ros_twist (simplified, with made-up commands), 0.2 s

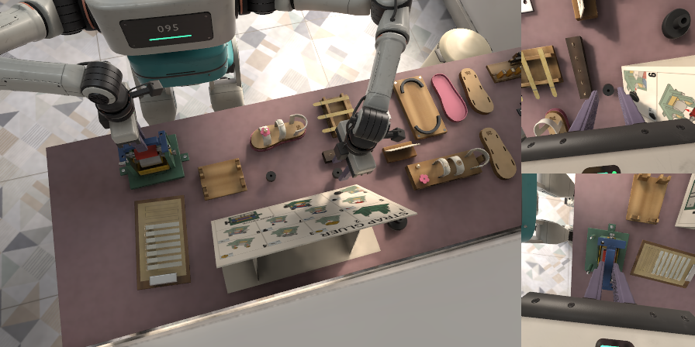R 361 -112 150, 1 0 -100, 100 9 1, 17. L 473 392 63, 0 1 -100, 100 10 0, 42. Base. Camera 776 85 999, -32 9 -94, 16 99 4

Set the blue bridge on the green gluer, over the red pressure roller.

right_twist: {linear: {x: -0.004, y: 0.005, z: -0.038}, angular: {x: -0.05, y: 0.04, z: 0.00}}
right_gripper: {position: 0.010}
left_twist: {linear: {x: 0.000, y: 0.002, z: -0.072}, angular: {x: 0.00, y: 0.00, z: 0.00}}
left_gripper: {position: 0.042}
cmd_vel: {linear: {x: 0.000, y: 0.000}, angular: {z: 0.00}}
